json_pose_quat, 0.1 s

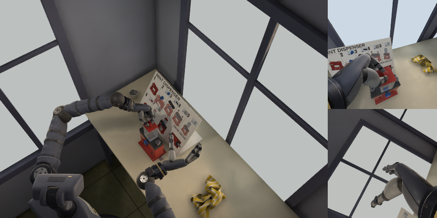R 544 -203 553, 89 39 23, 40 -92 0, 96, tips 15 -12 123, 21 106 124, 4 106 125, -13 107 122, -28 104 102. L 615 80 281, -14 -55 -82, -97 24 1, 4, tips 16 -33 124, 16 -59 125, 7 -45 63, -10 -43 56, -22 -42 50. Base. Camera 68 -523 1686, 40 36 -84, 67 -74 0
{"right": {"position": [0.544, -0.203, 0.553], "rotation": [0.162, -0.608, -0.127, -0.767], "gripper": 0.096, "thumb": [0.015, -0.012, 0.123], "index": [0.021, 0.106, 0.124], "middle": [0.004, 0.106, 0.125], "ring": [-0.013, 0.107, 0.122], "little": [-0.028, 0.104, 0.102]}, "left": {"position": [0.615, 0.080, 0.281], "rotation": [0.236, 0.590, -0.751, 0.179], "gripper": 0.004, "thumb": [0.016, -0.033, 0.124], "index": [0.016, -0.059, 0.125], "middle": [0.007, -0.045, 0.063], "ring": [-0.010, -0.043, 0.056], "little": [-0.022, -0.042, 0.050]}, "base": [0.000, 0.000, 0.000]}

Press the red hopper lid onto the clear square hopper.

{"left": {"position": [0.615, 0.080, 0.280], "gripper": 0.000, "thumb": [0.016, -0.045, 0.121], "index": [0.017, -0.049, 0.122], "ring": [-0.010, -0.042, 0.056], "little": [-0.021, -0.041, 0.051]}}
